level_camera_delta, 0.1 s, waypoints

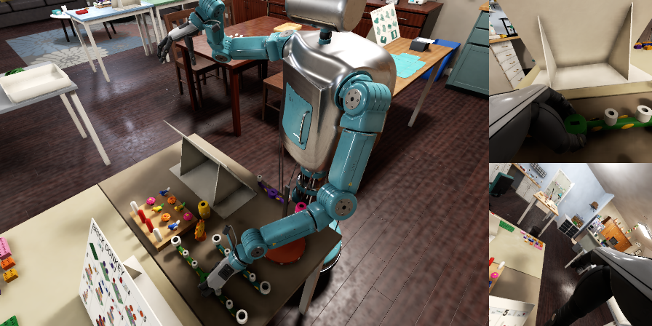R -258 372 984, -25 97 -8, -92 -26 -31, 96, tips 15 -12 123, 21 106 124, 4 106 125. L -152 868 397, -49 83 26, 48 0 88, 34, tips 15 -22 124, 21 -72 125, 4 -71 125. Base. Camera 1628, -2 67 74, 100 3 0

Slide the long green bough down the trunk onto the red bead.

R500501500500499500500t500500500 L500479500501500500486t501480495i499515496m500508497 B500500500
